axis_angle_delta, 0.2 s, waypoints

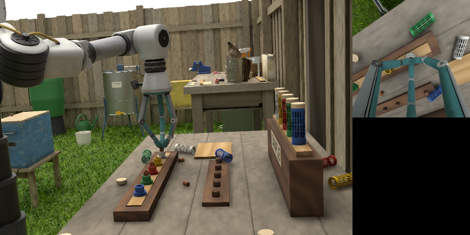R 552 1 864, 1 0 -100, 81 58 1, 0, tips 0 -5 199, 6 3 200, -4 3 199. Base. Camera 844 -1109 1119, -21 96 -16, 98 20 -7

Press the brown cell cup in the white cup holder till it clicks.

position: -0.2 -0.1 -0.9; rotation: -0.02 1.00 -0.07 0.6; thumb: 0.0 0.9 -0.2; index: -1.0 -0.5 -0.4; middle: 1.1 -0.7 -0.4
base: 0.0 0.0 0.0
